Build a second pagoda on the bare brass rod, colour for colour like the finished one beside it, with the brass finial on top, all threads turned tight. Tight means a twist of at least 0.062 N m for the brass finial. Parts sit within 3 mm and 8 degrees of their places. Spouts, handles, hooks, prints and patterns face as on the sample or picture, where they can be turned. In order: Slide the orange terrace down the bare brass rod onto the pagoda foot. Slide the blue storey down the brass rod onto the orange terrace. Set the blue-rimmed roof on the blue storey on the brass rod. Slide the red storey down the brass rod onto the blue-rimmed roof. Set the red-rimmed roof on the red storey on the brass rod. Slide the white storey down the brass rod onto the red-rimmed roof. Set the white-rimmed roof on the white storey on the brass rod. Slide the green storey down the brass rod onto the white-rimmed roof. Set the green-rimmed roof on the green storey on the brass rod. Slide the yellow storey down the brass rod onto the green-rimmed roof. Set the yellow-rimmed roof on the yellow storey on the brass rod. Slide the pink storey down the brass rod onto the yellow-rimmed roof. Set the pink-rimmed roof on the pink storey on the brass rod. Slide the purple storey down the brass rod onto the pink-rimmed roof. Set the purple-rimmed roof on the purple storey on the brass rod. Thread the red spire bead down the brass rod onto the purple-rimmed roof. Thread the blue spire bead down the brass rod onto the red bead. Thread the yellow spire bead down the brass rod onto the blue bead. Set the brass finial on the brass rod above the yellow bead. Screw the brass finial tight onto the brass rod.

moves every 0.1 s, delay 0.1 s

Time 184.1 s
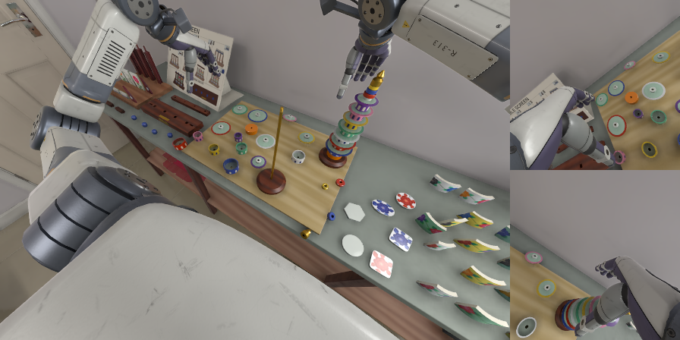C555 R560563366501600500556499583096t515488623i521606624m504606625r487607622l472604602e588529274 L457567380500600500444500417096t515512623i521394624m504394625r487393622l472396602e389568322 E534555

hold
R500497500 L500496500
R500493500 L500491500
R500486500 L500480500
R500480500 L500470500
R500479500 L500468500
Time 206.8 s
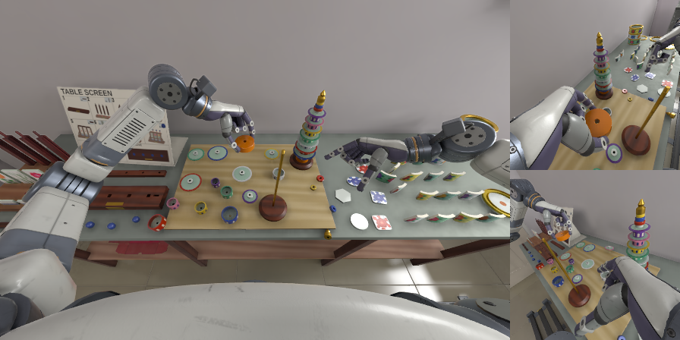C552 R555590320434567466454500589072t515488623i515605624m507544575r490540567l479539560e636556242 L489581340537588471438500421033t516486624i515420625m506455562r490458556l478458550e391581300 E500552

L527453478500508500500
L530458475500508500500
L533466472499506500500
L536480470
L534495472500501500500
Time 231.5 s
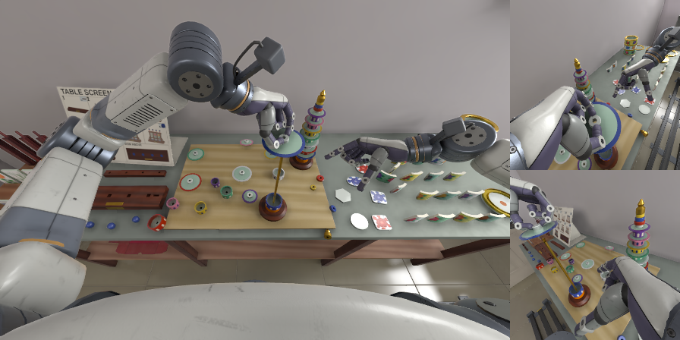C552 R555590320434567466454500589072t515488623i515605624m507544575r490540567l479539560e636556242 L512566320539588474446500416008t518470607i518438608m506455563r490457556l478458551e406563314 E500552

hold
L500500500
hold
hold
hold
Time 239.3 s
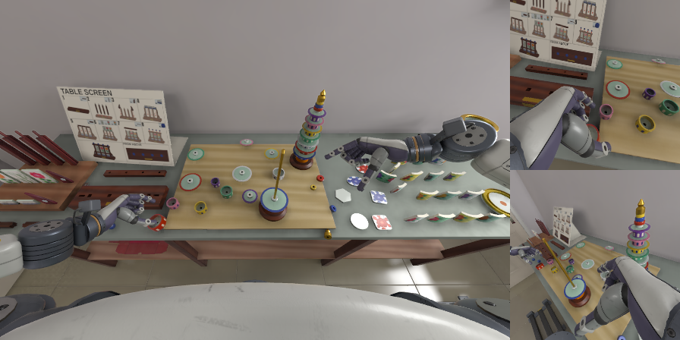C552 R555590320434567466454500589072t515488623i515605624m507544575r490540567l479539560e636556242 L411629307559578520544490411047t515495625i515411625m506457575r490460566l479461560e356537224 E500552

L494520497500498500500
L499511499
hold
L500501500
hold
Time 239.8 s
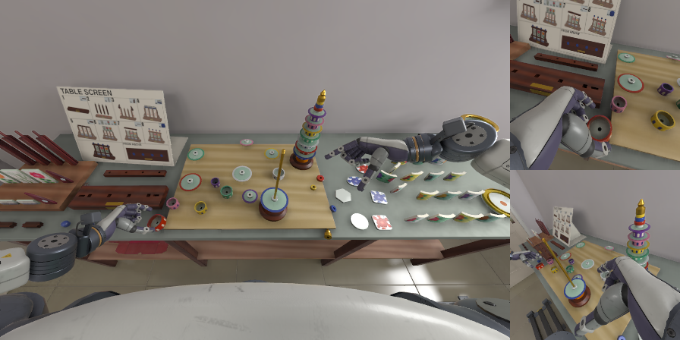C552 R555590320434567466454500589072t515488623i515605624m507544575r490540567l479539560e636556242 L407637305559578523548489413047t515495625i515411625m506457575r490460566l479461560e355542224 E500552

hold
hold
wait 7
L501505500
L502510499500500499500t500495500i500505500m500500499l500500499
L502514500t500497500i500504500l500501500
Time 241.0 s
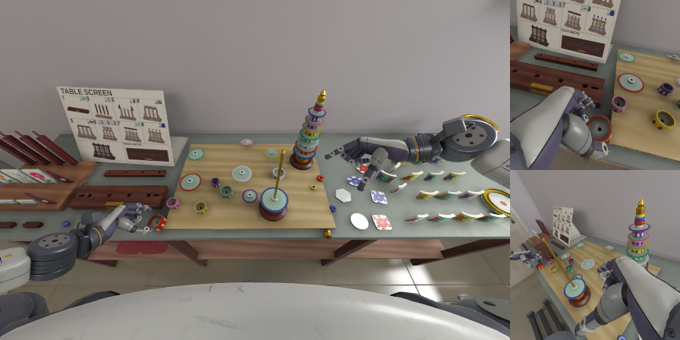C552 R555590320434567466454500589072t515488623i515605624m507544575r490540567l479539560e636556242 L407637305558578523548489413047t515495625i515411625m506457575r490460566l479461560e355543224 E500552

L502514500t500496500i500504500l500501500
L502511500t500497500i500504500
L502508500t500497500i500505500
Lt500497500i500505500l500499500
Lt500497500i500505500m500500501
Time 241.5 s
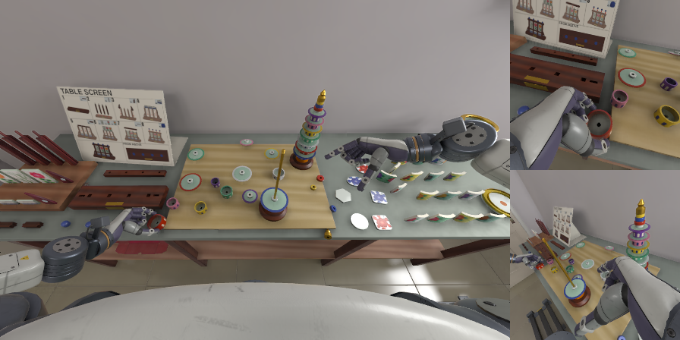C552 R555590320434567466454500589072t515488623i515605624m507544575r490540567l479539560e636556242 L408643305559577523548489413038t515490625i515417626m506457574r490460566l478462559e354547228 E500552

Lt500497500i500505500
Lt500497500i500505500
Lt500498500i500502500
Lt501493499i501507499m500500498r500500499l501500499
Lt501487499i501512498m500500497r500500497l501500497
Lt501486498i501514497m500500497
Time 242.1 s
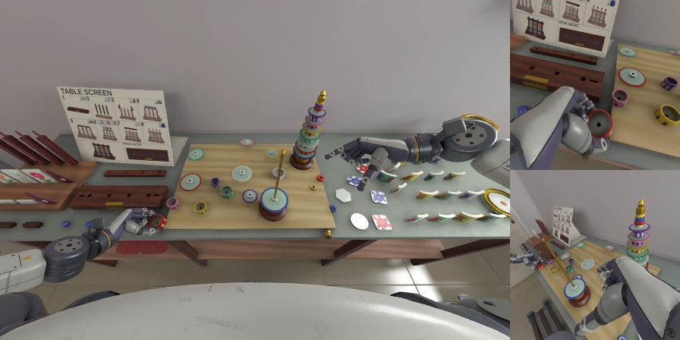C552 R555590320434567466454500589072t515488623i515605624m507544575r490540567l479539560e636556242 L408644305559577523548489413033t515487625i515423626m506457574r490460565l478461559e354547228 E500552

Lt501484498i501515497m500500497r500500497l501500497
Lm500500497r500500497
L500499500m500500497l500500498
L499493500m500500497r500500497l500500498
L498485501
L499474503500501500500m500500497r500499497l500499498
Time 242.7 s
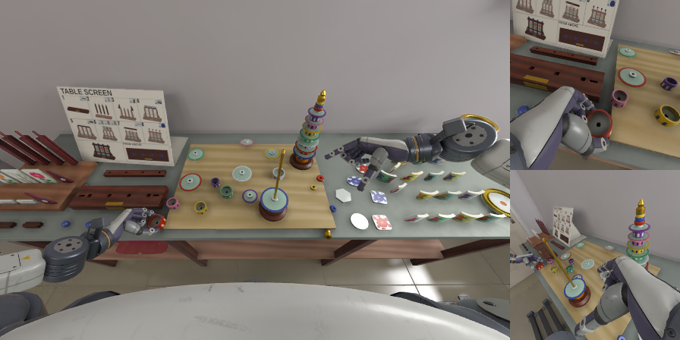C552 R555590320434567466454500589072t515488623i515605624m507544575r490540567l479539560e636556242 L408643305559577523548489413031t515487624i515424625m506457568r490460560l479460554e354546227 E500552

L505467508500503501500
L517463518501506502500m500500497l500499498
L529464526501509502500m500499498r499499499
L537466532501510502500
L538467533501510502500
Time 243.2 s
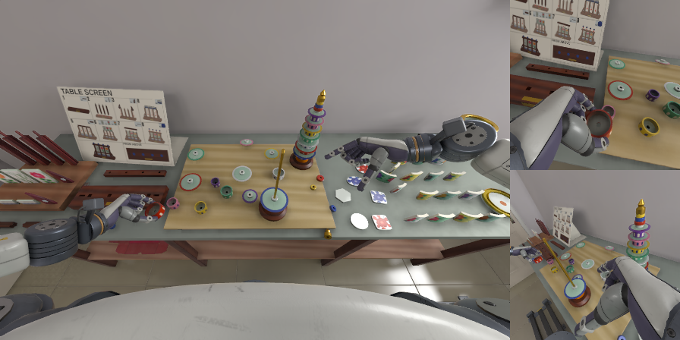C552 R555590320434567466454500589072t515488623i515605624m507544575r490540567l479539560e636556242 L412629310559578520544490411031t515487624i515424625m507457564r490459557l479459552e355539228 E500552

L540466533502511502500m500499499r500498499l500499499
L539465532502511502500
L539466532502511503500
L539465532502511503500e503548536
L541465528501511502500e509547544
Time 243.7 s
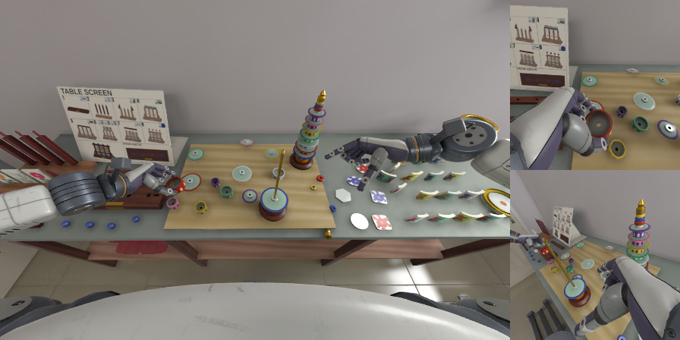C552 R555590320434567466454500589072t515488623i515605624m507544575r490540567l479539560e636556242 L433612327558581510526494404032t515486624i515424625m506455563r490457556l478458551e354551241 E500552

L542463523501511502500e513538549
L544463516502512503500
L545462509502512503500
L546462501502511503500
L545462494501511503500
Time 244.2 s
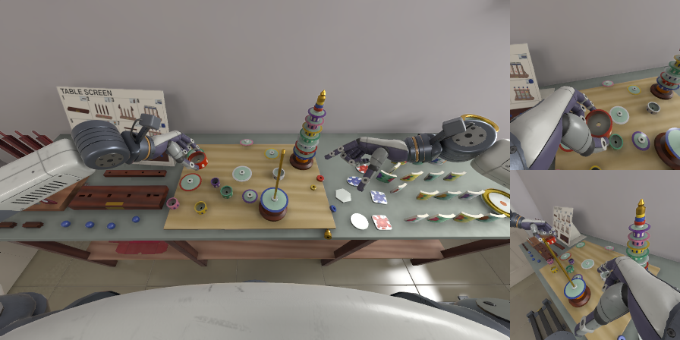C552 R555590320434567466454500589072t515488623i515605624m507544575r490540567l479539560e636556242 L454594336555583501506497400032t515486624i515424625m506455563r490457556l478458551e361570264 E500552

L545462488501511502500
L544462484501511502500
L544463482502511502500
L544463482501511503500
L544463482501511503500
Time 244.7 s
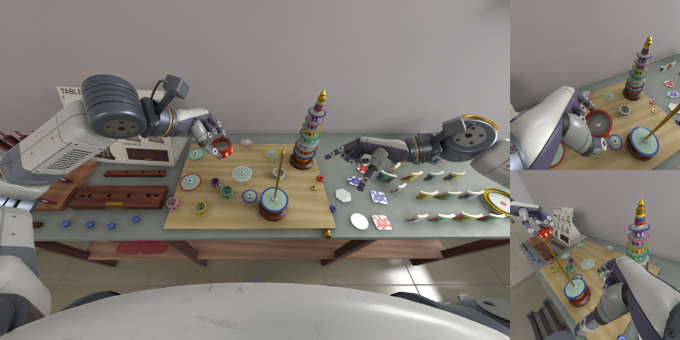C552 R555590320434567466454500589072t515488623i515605624m507544575r490540567l479539560e636556242 L473577331551586493489499401032t515486624i515424625m506455563r490457556l478458551e375571289 E500552

L545465483501510502500e541474542
L549471484501508501500
L551478487500506501500
L551490491500504501500
L546500495
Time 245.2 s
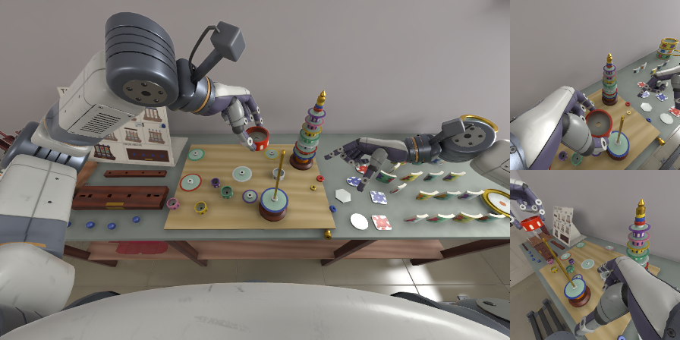C552 R555590320434567466454500589072t515488623i515605624m507544575r490540567l479539560e636556242 L498560322546588487473500404032t515486624i515424625m506455563r490457556l478458551e397560310 E500552

L531508498
L514511499
Lt500484498i502515498
hold
L500500500
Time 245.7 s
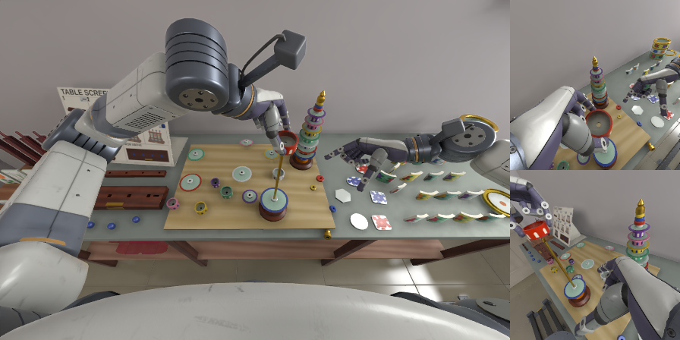C552 R555590320434567466454500589072t515488623i515605624m507544575r490540567l479539560e636556242 L512563320545588486471499404032t515486624i515424625m506455563r490457556l478458551e410560316 E500552

hold
hold
hold
L499500500
hold
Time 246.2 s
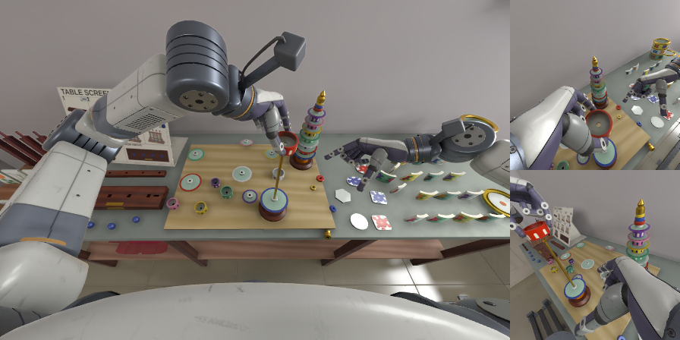C552 R555590320434567466454500589072t515488623i515605624m507544575r490540567l479539560e636556242 L512563320545588486471500404032t514486624i516424626m506455563r490457556l478458551e409560316 E500552

hold
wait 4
Lt503484498
hold
L500503500
L499507501
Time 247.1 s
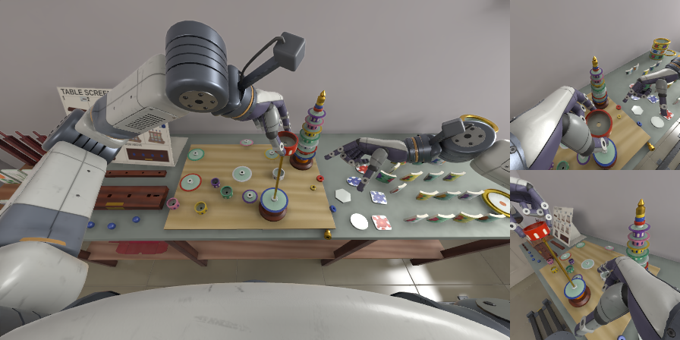C552 R555590320434567466454500589072t515488623i515605624m507544575r490540567l479539560e636556242 L512563320545588486471500404032t515486624i516424626m506455563r490457556l478458551e409560316 E500552

L499513501
L499516501
L500520500
L500524500
L500535499
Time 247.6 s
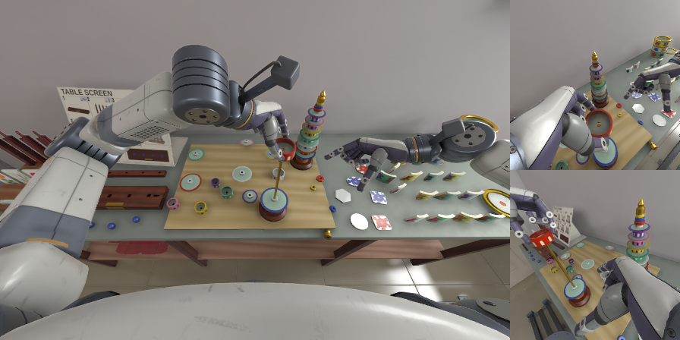C552 R555590320434567466454500589072t515488623i515605624m507544575r490540567l479539560e636556242 L511569320545588486471500404032t515486624i516424626m506455563r490457556l478458551e408564314 E500552

L500546500500499500500
L500555500e490532487
L500557500500499500500e489532485
L499558500e490533482
L500558500e491533481
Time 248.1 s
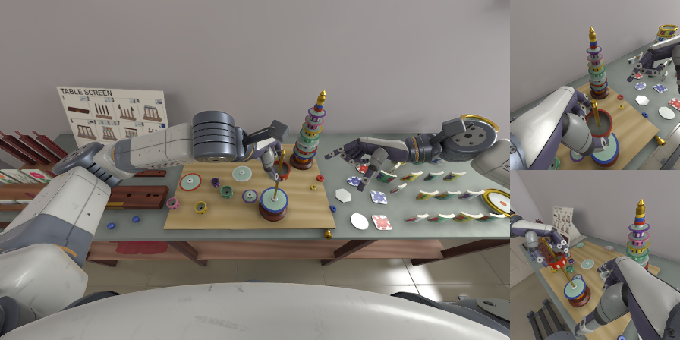C552 R555590320434567466454500589072t515488623i515605624m507544575r490540567l479539560e636556242 L512591320545588486472499404032t515486624i516424626m506455563r490457556l478458551e404578309 E500552

L500557500500499500500e493531481
L500555499e494528481
L499547499
L499535500
L500521500
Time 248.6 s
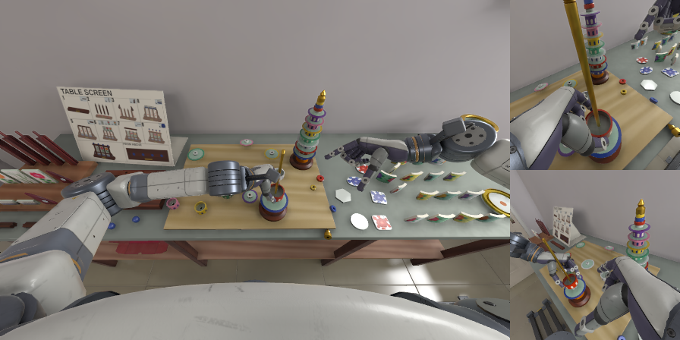C552 R555590320434567466454500589072t515488623i515605624m507544575r490540567l479539560e636556242 L511619320546588486473499404032t515486624i516424626m506455563r490457556l478458551e400592300 E500552

L501510500
L501503500
hold
hold
hold
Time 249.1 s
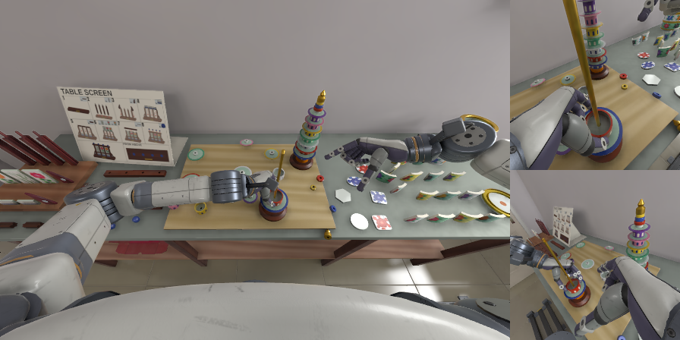C552 R555590320434567466454500589072t515488623i515605624m507544575r490540567l479539560e636556242 L511625320546588487473499404032t515486624i516424626m506455563r490457556l478458551e400595298 E500552

Lt501485498
Lt501487499i501512499
Lt500497501i499499501m500501502r500500501
Lt500507502i499486501m500501505r500501504l500501501
Lt501517500i500474498m500500506r500501503l501502505
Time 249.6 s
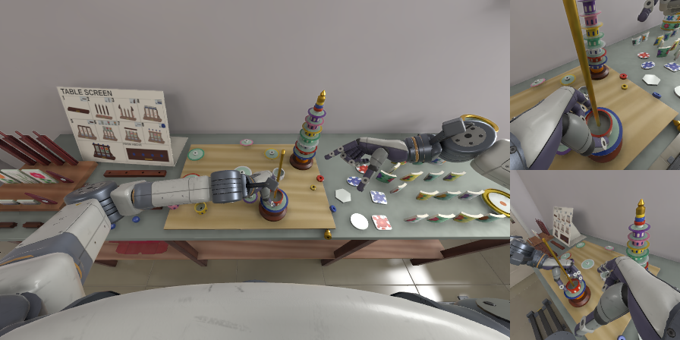C552 R555590320434567466454500589072t515488623i515605624m507544575r490540567l479539560e636556242 L512625320546588487473499404032t515486624i515423626m506455563r490457556l478458551e400595298 E500552

Lt501522498i501476497m500500506r500501504l501502507
Lt500518497i501486497m500500506r500502507l501501507
Lt499511498m500501505
Ll500500502
hold
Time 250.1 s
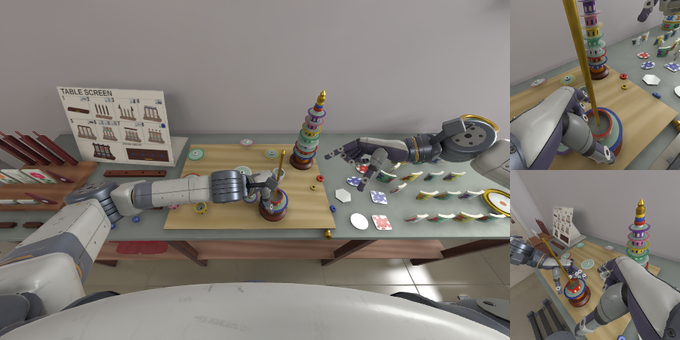C552 R555590320434567466454500589072t515488623i515605624m507544575r490540567l479539560e636556242 L512625320546588487473499404069t515509624i515395624m506456572r490459564l479461558e400595298 E500552

hold
L494498502t500491501i499515501
L486495504t500484501i499518498
L472491508500499500500t500485498i500515494
L461489511500497500500t500488493i501513483e465480486
L451493515500493500500t501488486i502511486e458480478
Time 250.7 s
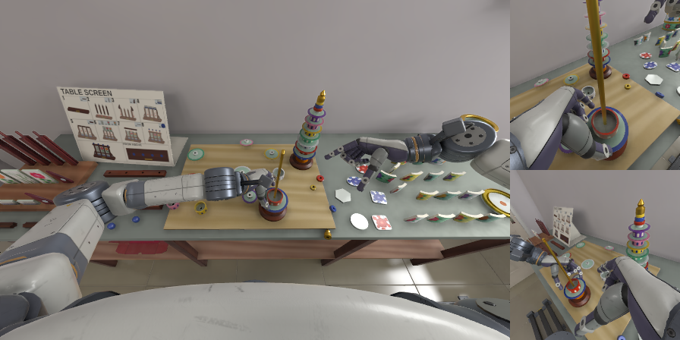C552 R555590320434567466454500589072t515488623i515605624m507544575r490540567l479539560e636556242 L508623321546588487473499404051t515500624i515412623m506457574r490460566l479461559e395593296 E500552

L447499516500489500500t501490485i501509491e459483472
L445506518500486500500t501490490i500503498e462487468
L445509518500485500500t500496495i500502499e466487467
L445510519500485500500t500497499i500501500
L445509519500484500500t500499499i500502499
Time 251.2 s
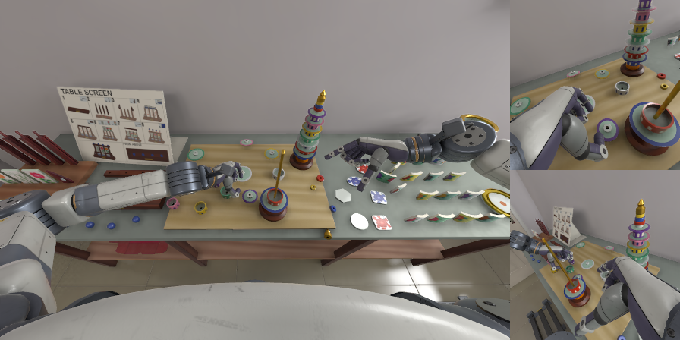C552 R555590320434567466454500589072t515488623i515605624m507544575r490540567l479539560e636556242 L481623330547588495491500400025t516482607i516426608m506457574r490460566l479461559e376585283 E500552

L444510519500484501500t500496499i500504499m500500498r500500499l500500499
L445510519500484501500t500499500i500501500m499500500r500500501l501500500
L445510519500484500500i500498501m500500501r500500501
L445509519500484500500l500500501e485483478
L446509518500484500500
